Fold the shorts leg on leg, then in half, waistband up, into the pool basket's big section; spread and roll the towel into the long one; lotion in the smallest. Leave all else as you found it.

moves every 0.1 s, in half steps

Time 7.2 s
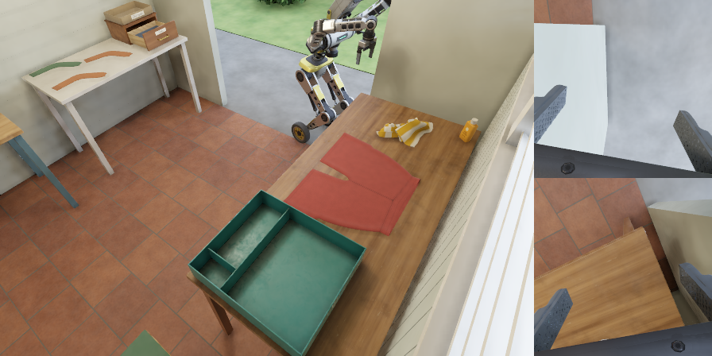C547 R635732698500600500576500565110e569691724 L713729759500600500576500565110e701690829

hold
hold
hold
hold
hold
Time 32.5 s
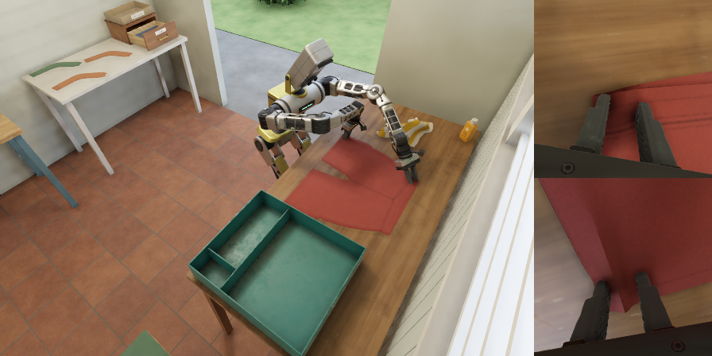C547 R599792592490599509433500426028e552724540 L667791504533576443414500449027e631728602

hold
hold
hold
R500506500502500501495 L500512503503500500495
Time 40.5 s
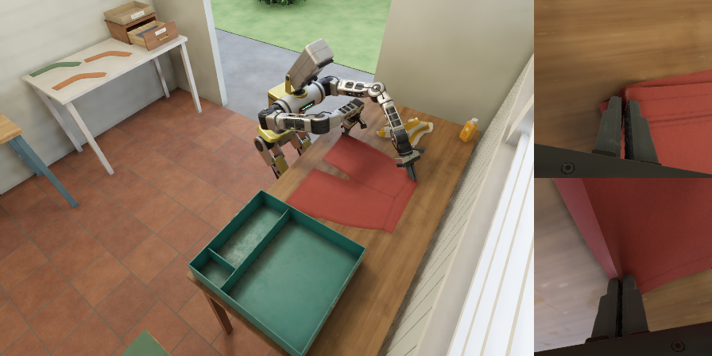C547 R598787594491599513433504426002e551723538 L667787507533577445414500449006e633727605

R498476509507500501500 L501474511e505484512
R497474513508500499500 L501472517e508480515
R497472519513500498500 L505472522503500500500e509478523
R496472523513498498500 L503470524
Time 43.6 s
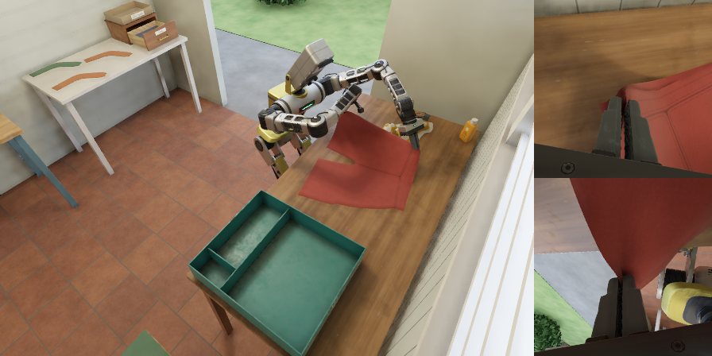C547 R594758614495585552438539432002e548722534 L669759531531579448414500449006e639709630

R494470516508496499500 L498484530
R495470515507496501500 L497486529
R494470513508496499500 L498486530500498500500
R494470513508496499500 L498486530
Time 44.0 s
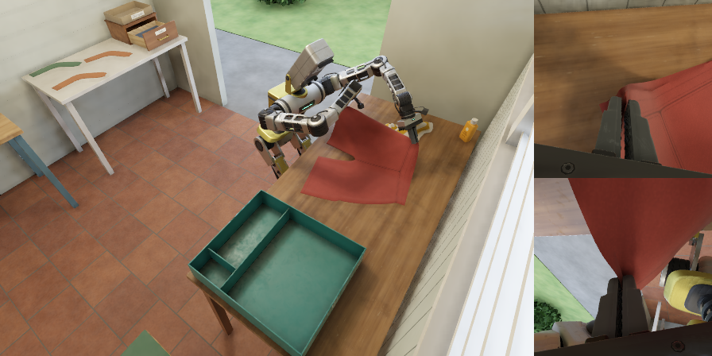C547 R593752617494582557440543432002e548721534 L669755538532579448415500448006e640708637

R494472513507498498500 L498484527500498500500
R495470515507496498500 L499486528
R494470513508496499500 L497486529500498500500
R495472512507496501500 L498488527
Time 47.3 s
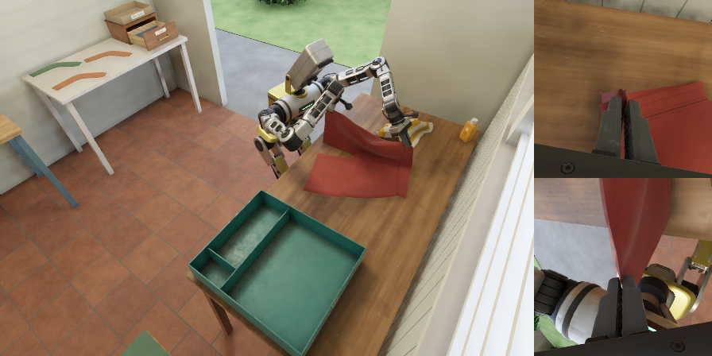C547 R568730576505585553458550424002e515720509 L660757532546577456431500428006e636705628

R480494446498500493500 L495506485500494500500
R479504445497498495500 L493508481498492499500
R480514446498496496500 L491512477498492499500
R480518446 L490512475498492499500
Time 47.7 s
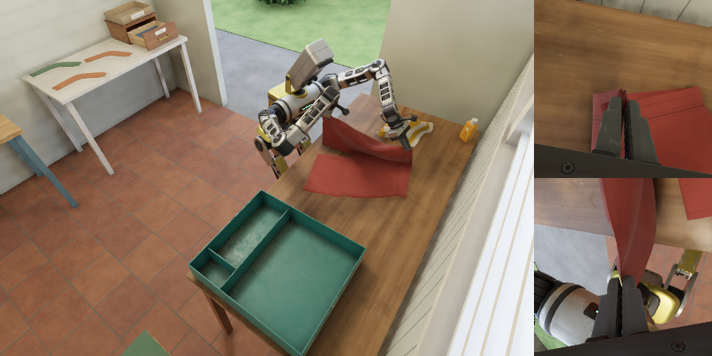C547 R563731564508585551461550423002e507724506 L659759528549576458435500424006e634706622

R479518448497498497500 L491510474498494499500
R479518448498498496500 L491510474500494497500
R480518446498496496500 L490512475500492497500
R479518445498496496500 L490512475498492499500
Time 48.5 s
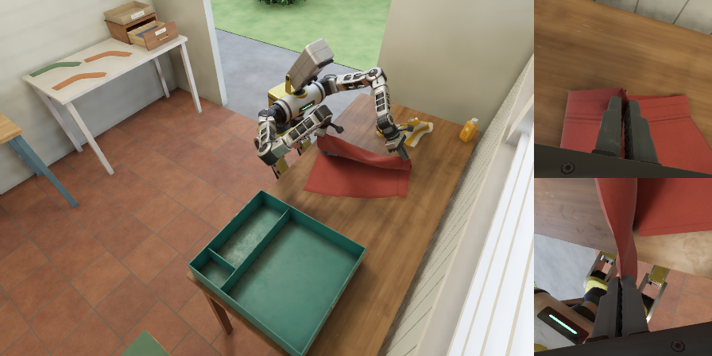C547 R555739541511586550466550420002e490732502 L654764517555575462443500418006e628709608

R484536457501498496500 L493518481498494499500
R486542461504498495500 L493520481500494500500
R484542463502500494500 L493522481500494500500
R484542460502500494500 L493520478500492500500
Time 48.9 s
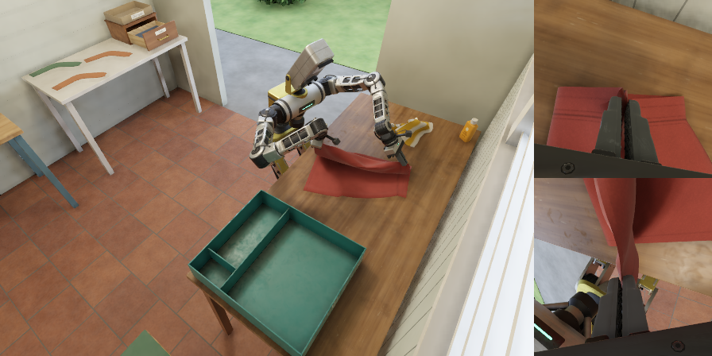C547 R552747533513585552469553421002e481738502 L653768513556575465447500415006e625712602

R486542461502498494500 L491520479500492500500
R486544461502498494500 L491520479500494500500
R486542461 L493520481498494499500
R486542461504500495500 L493520481498494499500
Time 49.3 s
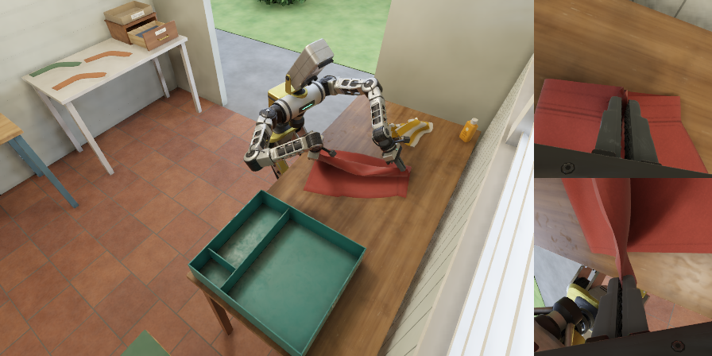C547 R548757524516583553472556422002e475743503 L651773508559574468452500412006e621716596

R486542461504498495500 L493520481500494500500
R488542468504498495500 L494518482500494500500
R491544477504498498500 L496518486500496500500
R493546481504498498500 L496518489500496500500
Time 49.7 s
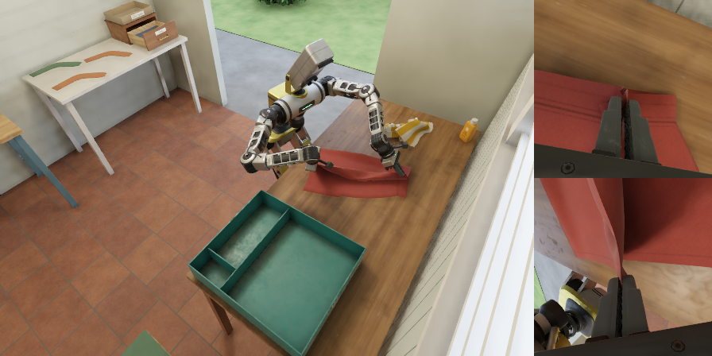C547 R546765517518581556474559423002e470747504 L650777505560574470455500411006e618721591

R493544481504498498500 L496520489500496500500
R491544479505498497500 L495518488500496500500
R491544479505498497500 L495518490500496500500
R493546481506498500500 L495518490500494500500
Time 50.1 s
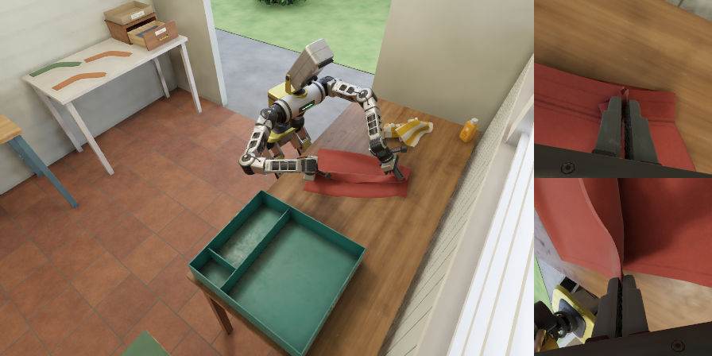C547 R544776512519578560477562425002e468751505 L649781502560575472458500409006e615725588

R493542484506498500500 L496518489
R496526489 L497512492
hold
R500500500
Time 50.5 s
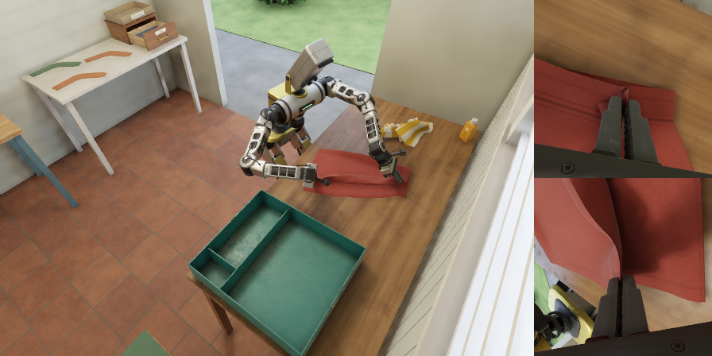C547 R543782510518576562478564427002e468753506 L648784500561575473460500408006e612728586

hold
hold
L500500500500498500500
R500498500
R501498498
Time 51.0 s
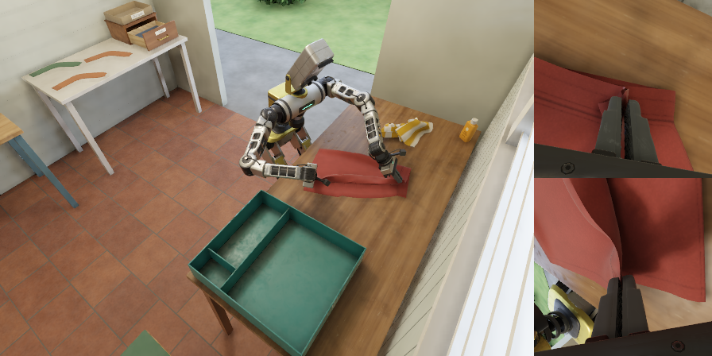C547 R543782510518577562478564427002e468753506 L648784500561575474461500408006e612728585

hold
hold
hold
R497502492500504500500 L500502497
R493504484498510499500 L498504496500498500500
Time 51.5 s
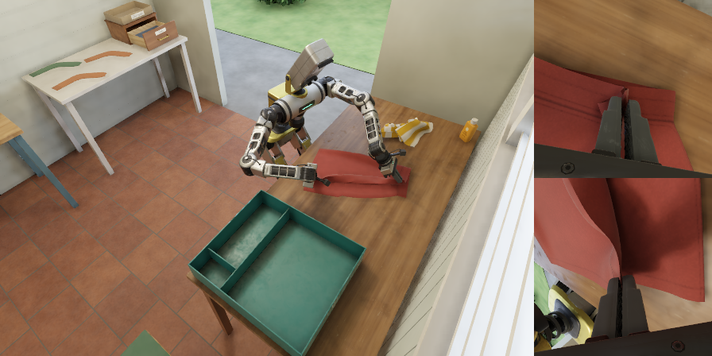C547 R543782509519577561477564427002e468753506 L648784500561575474461500408006e612728585

R491506479498512499500 L498504496500496500500
R493508481500512500500 L498504496500494497500
R493508481501512498500 L498506496
R491506479501512498500 L497506495500496500500
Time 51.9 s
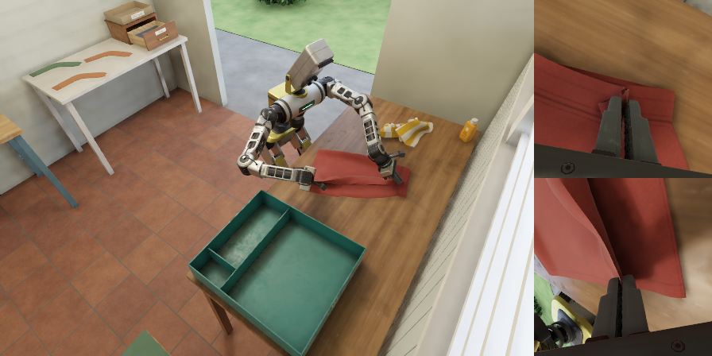C547 R541783506524577559471564429002e465753507 L648785499563574476464500407006e609730583

R491504479500514500500 L500504494500496500500
R494506482500512500500 L497504495500496500500
R496504489500508500500
hold
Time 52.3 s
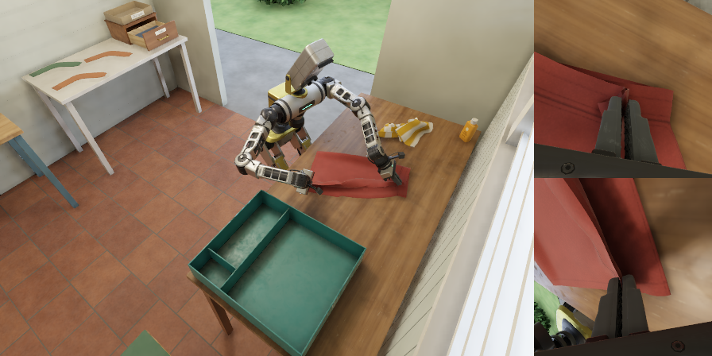C547 R540784502530576557465564432002e462752507 L647786498563574478466500406006e607733582

R498500499
hold
hold
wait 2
R500498500500500500510 L501498498500500500505
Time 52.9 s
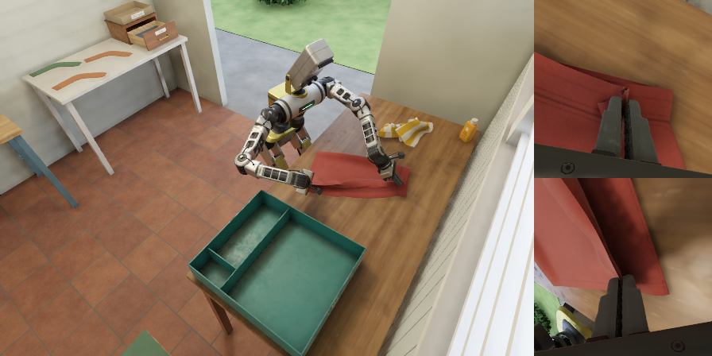C547 R539785501530577557465564432005e462752508 L648786498563574478466500406006e607733582

R500498500500500500516 L501498498500500500515
R502496501 L500498500
R502496501500500500509 L500498500500500500510
L500496500
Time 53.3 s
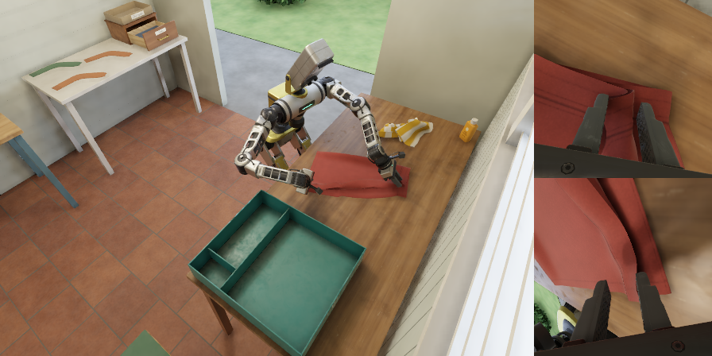C547 R540784501530577557465564432027e462752507 L648785498563574478466500406031e607733582

R498496499500500500509 L499494502500500500507
R497484497 L496484502
R497472495500500500508 L496474502500500500506
R498468493 L493468502
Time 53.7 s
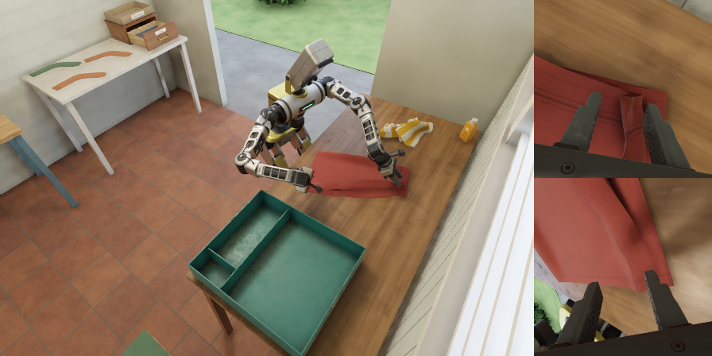C547 R539780501530577557465564432044e463751507 L647781499563574477466500406044e607730582

R498466493500500500503 L492466503500500500504
R497464495 L489460504
R495460496500500500504 L488450505500500500504
R498460496 L486448507
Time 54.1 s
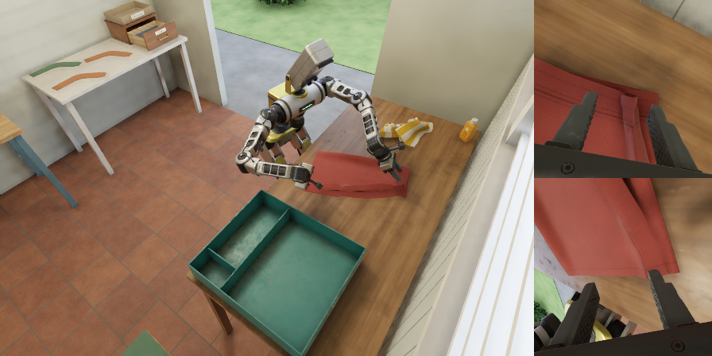C547 R538772500530577557465564432051e464749507 L644771500563574477466500406052e607725584

R498460496500500500504 L485448505500500500503
R498460496 L486450504
R498462496 L486452504
R500476497 L492470503
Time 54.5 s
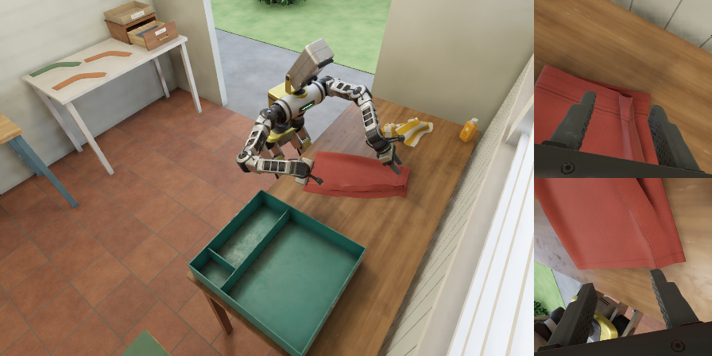C547 R538763499530577557465564432055e466747506 L641761501563574477466500406055e607718585

R500492500
hold
hold
R521504497498510509503 L493504515495486509503
R542506494494522519504 L486506532490474518505
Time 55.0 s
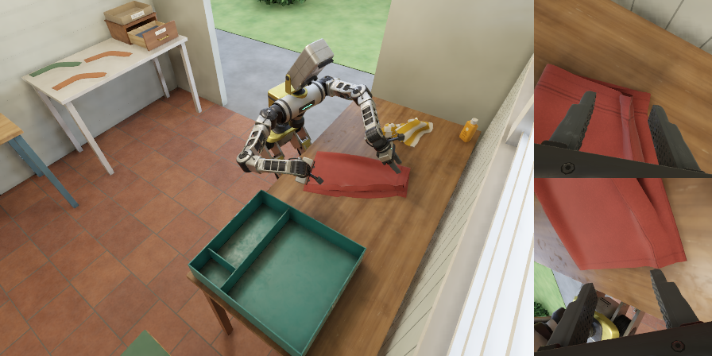C547 R540763498530578556461563433059e467746505 L641761502562575479470498405056e607717586

R552508494493526523500e539486488 L485506540489472522500
R551508493493528523500 L485506540489472522500
R551508493495528522500 L483508538489470522500
R551506493495526522505 L483508538489470522504
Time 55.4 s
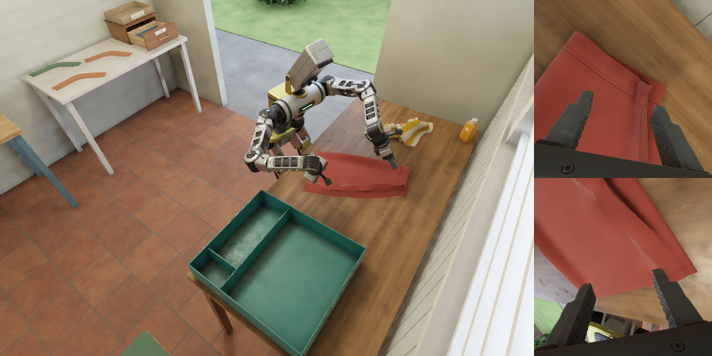C547 R551765497526585546439552440059e476744503 L637762510553583484492486401060e613714591

R549506495495526522500 L483508538489470522500
R549506495493528523500 L484506537489472522500
R549508495493528523500 L483506535489472522500
R549506495495526522504 L482506537489470522505
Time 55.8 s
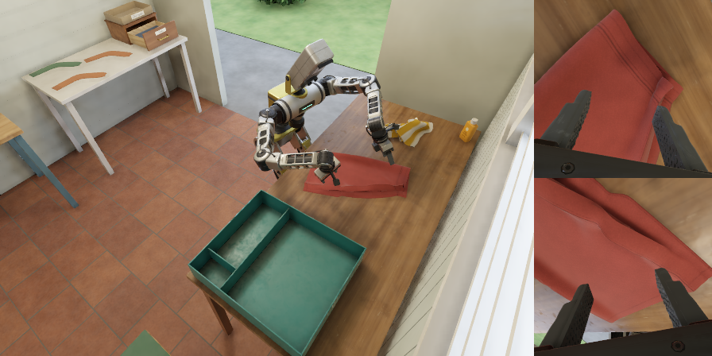C547 R561766496519590538420537453064e488741502 L633764518542590487516478404064e619711597

R548506493495526522500 L482508537490470521500
R548508493493528520500 L483508535490472521500
R544516495491530516500 L480516530493470520500
R539522497490530512504 L474524525497466519504
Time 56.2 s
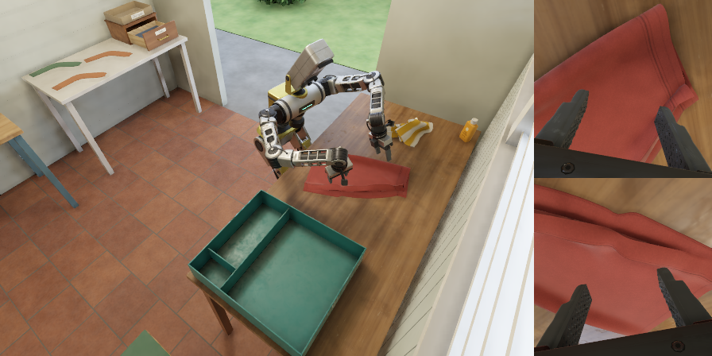C547 R572769495512594531407522470068e500738502 L629766526531594489541476412069e625710603

R537524497488532511500 L469530521501466517500
R534524497488534511500 L469530521501466517500
R535524499488532511500 L469530521500466516500
R535526499488532511504 L469528521500466516504
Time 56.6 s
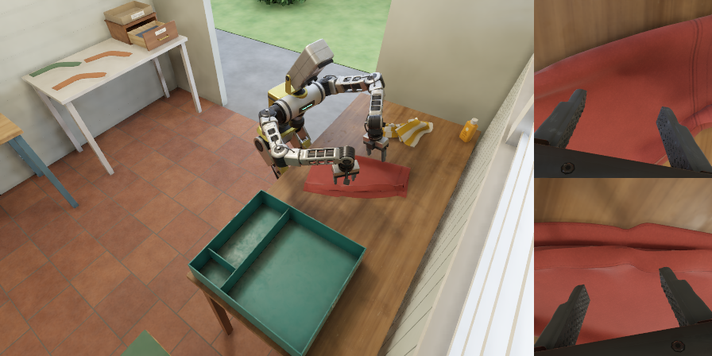C547 R579774494510598520401512492072e507737504 L623772530521598495565482426073e626712603

R534526497487532510500 L469528521500466516500
R534524497487532510500 L469528521500466516500
R534524497488532511500 L469530521500466516500
R534524497488534511504 L467530520501466517504
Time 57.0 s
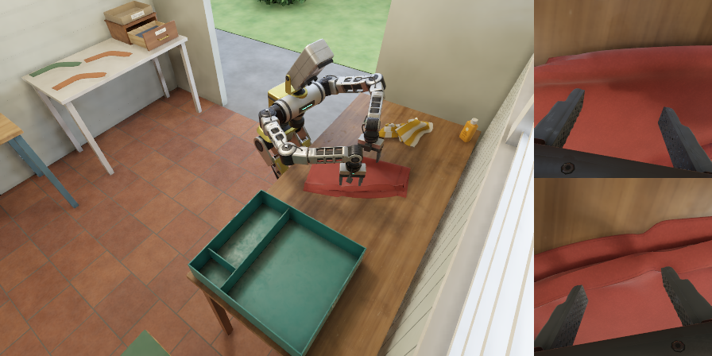C547 R587779493505599509401504515076e515737506 L616779535510599499583491445077e628715605

R533524499489532509500 L467528520501468517500e485462505
R531522500489530509500 L469526518500470516500e453418502
R518514500492520506500 L485512511498478509500e457434501
hold
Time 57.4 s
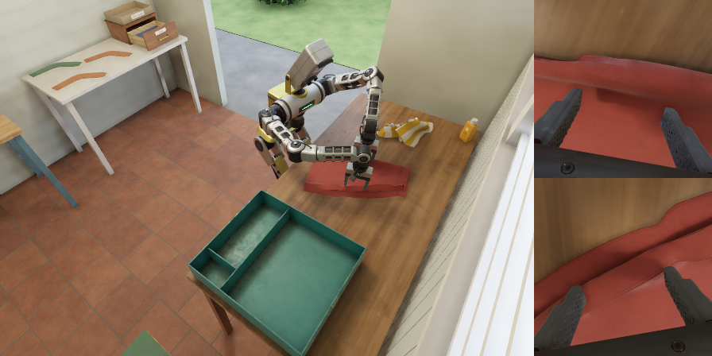C547 R593784493500600501407500536080e523737510 L610784538500600500593500464081e622704605

L500500500
hold
hold
hold
R503508505 L502508501
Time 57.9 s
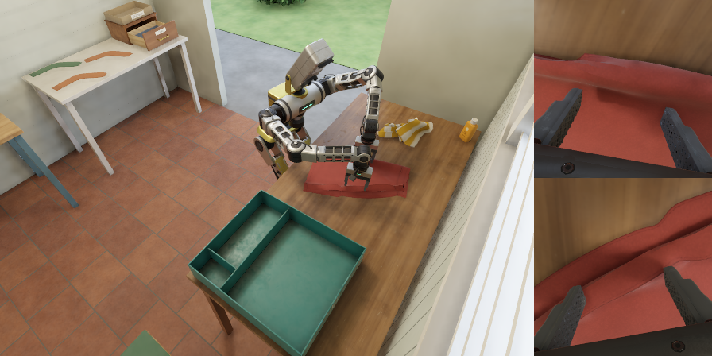C547 R593784493500600500407500536080e523737510 L610784538500600500593500464081e622704605

R505516512 L500516503
R507520514 L500520503
R505520512 L500520503
R507520514 L502520501
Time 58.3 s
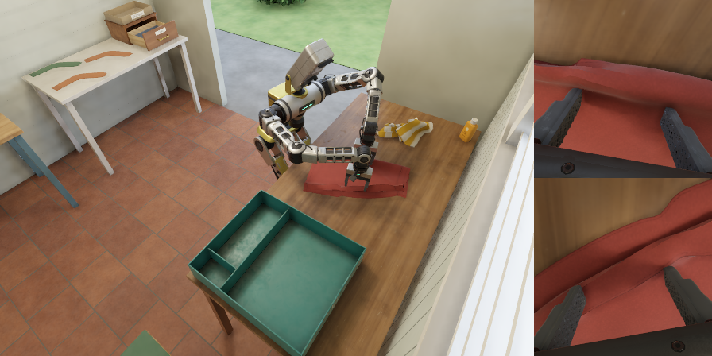C547 R594788496500600500407500536080e523739510 L610788539500600500593500464081e623705604

R505518512 L503518503e498502496
R503512508 L502512501e497500497
Le497498500
L500500500
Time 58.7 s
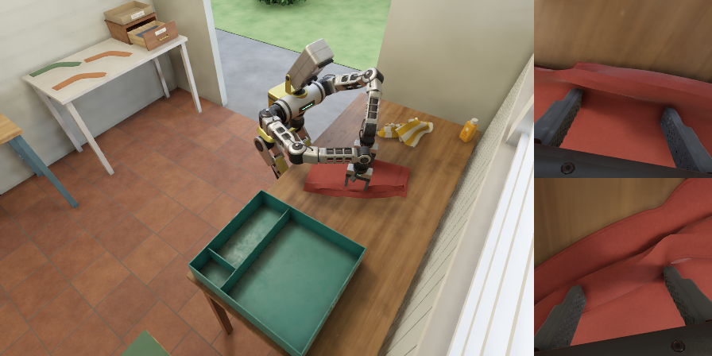C547 R595790498500600500407500536080e524740510 L610790539500600500593500464081e622706604

hold
hold
R500502500498500499500
R500504500 L500504500
R500508500 L500508500
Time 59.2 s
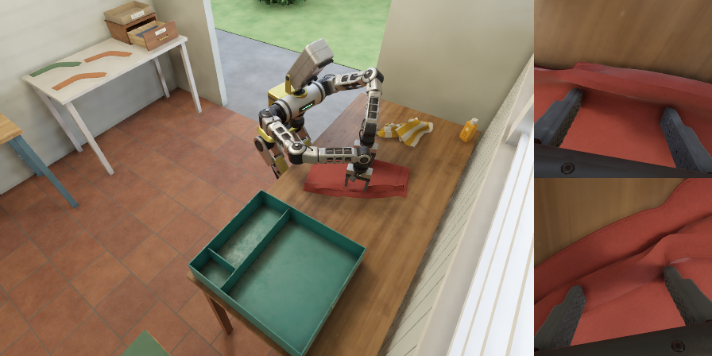C547 R595790498500600500407500536080e524740510 L610790539500600500593500464081e622705604

R500510500 L500510500
L500508500
L500508500
R500506500 L500510500
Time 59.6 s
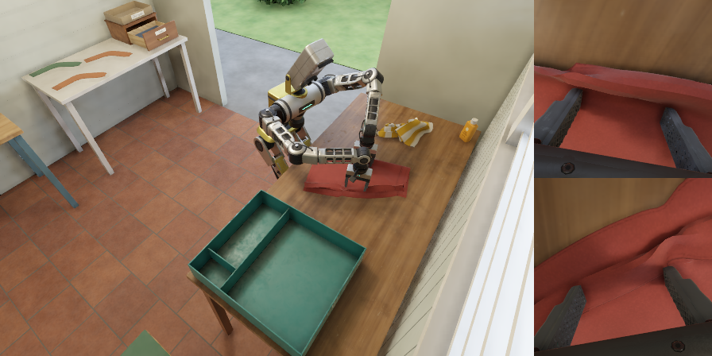C547 R595791498500600500407500536080e524741510 L610792539500600500593500464081e622706603

hold
R498506499
R498508499
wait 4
R500508500502500501490 L500508500500500500490
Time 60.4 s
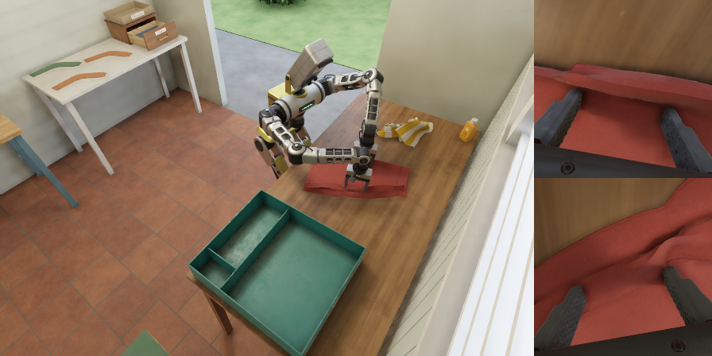C547 R595791498500600500407501536080e523741510 L610792539500600500593500464081e622706603

hold
hold
L500510500
R501508498500500500490 L500510500502502501490
R501508498500500500490
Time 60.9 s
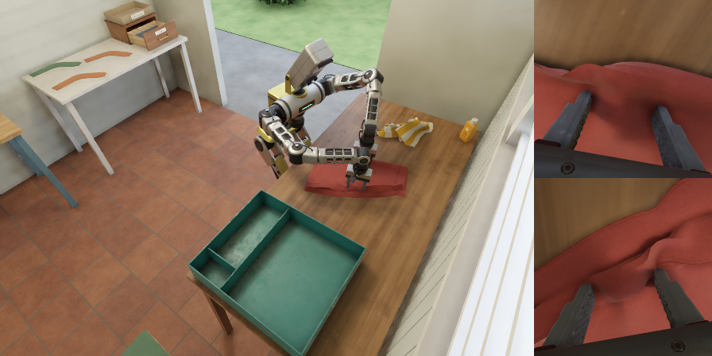C547 R595792498500600500407500536061e524741510 L610792539500600500593500464061e622706603

hold
L502508501
R501506498500500500490 L502508501500500500490
R501508498500500500490
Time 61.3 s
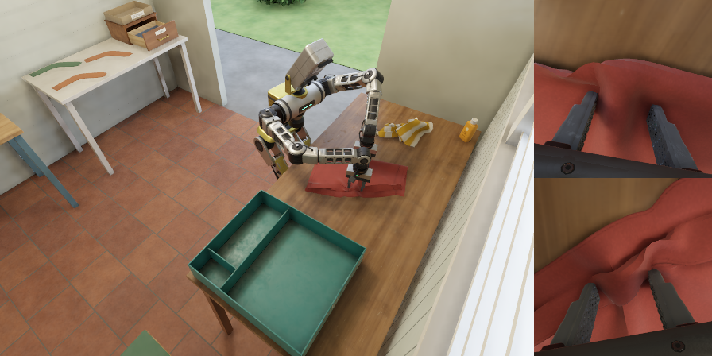C547 R595791498500600500407500536051e524741510 L611792539500600499593500464052e622706603

hold
hold
R500506500500500500490 L500510500502500501490
R500508500500500500490
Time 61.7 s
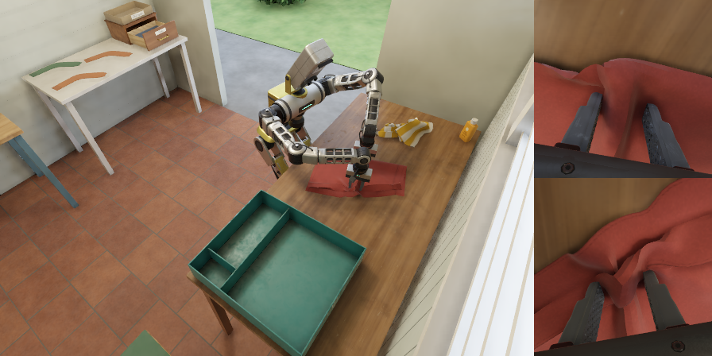C547 R595791498500600500407500536042e524741510 L611792539500600500593500464042e622706603

hold
hold
R500508497500498500490 L500510500501500498490
R500508497500498500490
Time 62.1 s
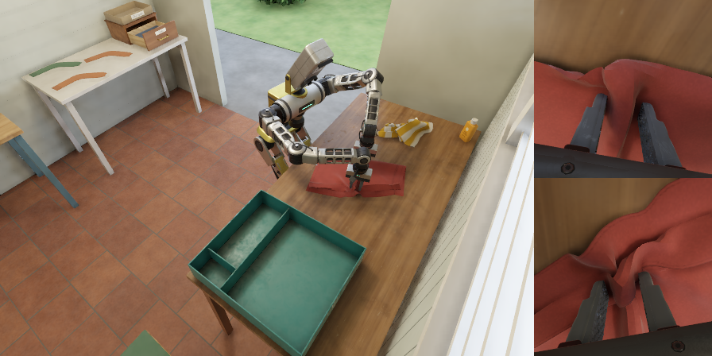C547 R595791498500600500407500535032e524741510 L611792539500600500593500464033e622706603

R500508497500500500500 L499510502502500501500
hold
R500508497500500500490 L500510500502500501490
R498508499500500500490
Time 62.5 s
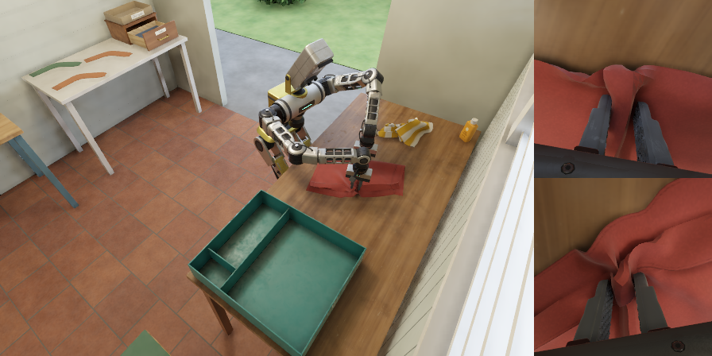C547 R595791498501600500407501535023e524741510 L610792539500600500593500464023e622706603

R498508499
L500510503
R498510499502500501490 L500510503502500501490
hold
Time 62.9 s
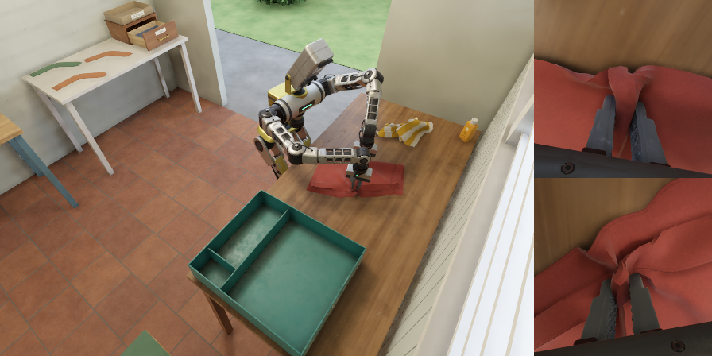C547 R595791498501600500407501536015e523741510 L610792539500600500593500464016e622706603

R498510499500500503493 L502510501502500501492
R498510499499500502493 L500510503502500501492
R498510499499500502495 L500512503502500501494
R497510497502500501495 L500512503503500500494
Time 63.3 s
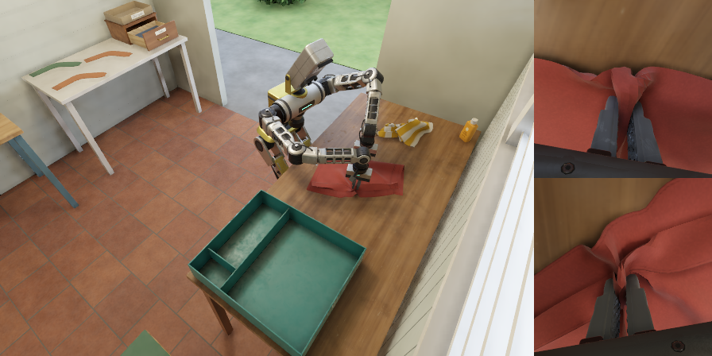C547 R595791498501600499407501536009e523741510 L610791539500600499593500464010e622706604

L500512503503500500495
L500512503503500500495
L500512503502502501495
L500510503
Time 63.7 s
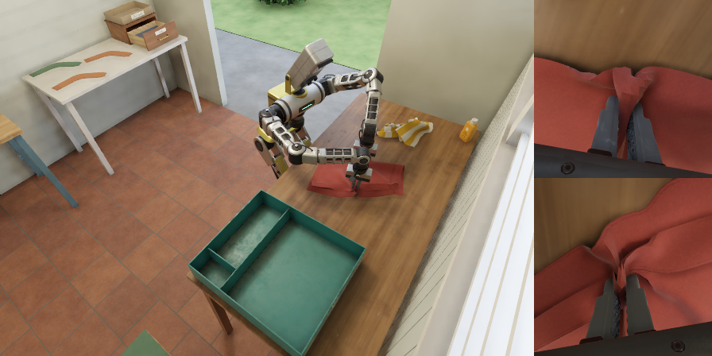C547 R595791498501600500406501535009e523741510 L611791539500600499593499464010e622706604

hold
hold
R497498497 L499502504504500501500
R497486497 L499490504
R498478496499500502500 L499482504
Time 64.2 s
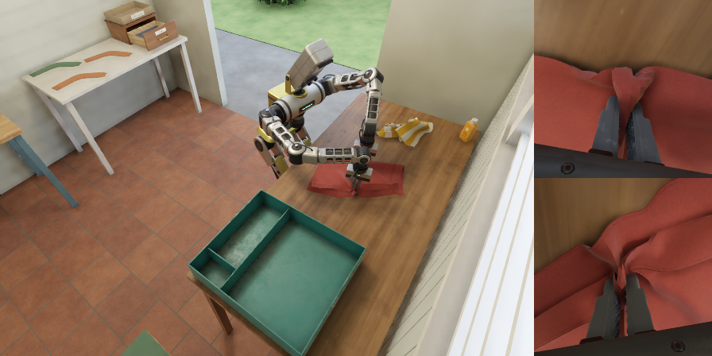C547 R595790498500600501407500535008e523741510 L610790539500600500593500464009e622705604

R498474496 L500478506
R498472496499500502500 L502476504502498501500
R498470496 L500472503
R497466497499502502500 L500466503503500500500
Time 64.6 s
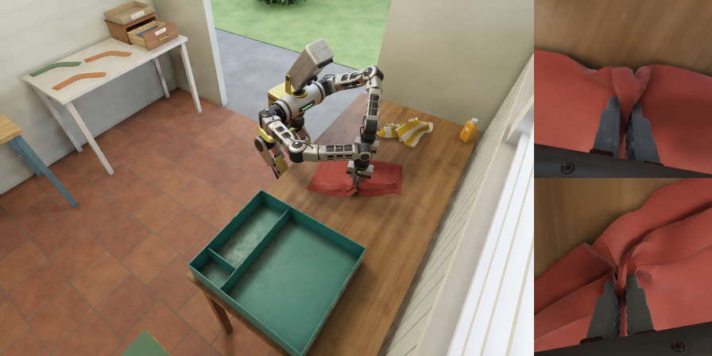C547 R595784498500600500406500535008e524738510 L610785539499600501593501465008e622703605

R494460498 L500462503
R494456498 L499458502
R494456498 L497458503
R494456498 L499458504
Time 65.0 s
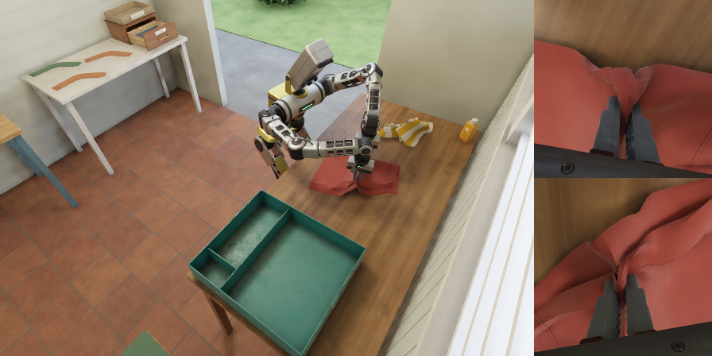C547 R594776498500600500407499536008e524733510 L610776539500600501593501464008e620700607

R493458499 L500458503
R493458499 L500458503
R494460498 L500460503
R497474497 L500474503
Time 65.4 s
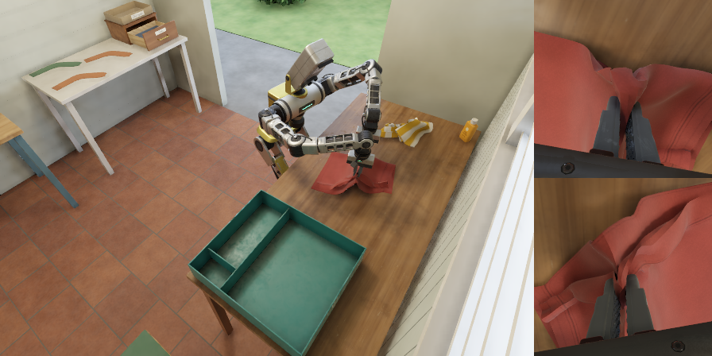C547 R593769498499600500407499536008e524729511 L609769540500600501593501464008e619697609

hold
hold
hold
hold
R498472499495500493500 L500472503497500492500
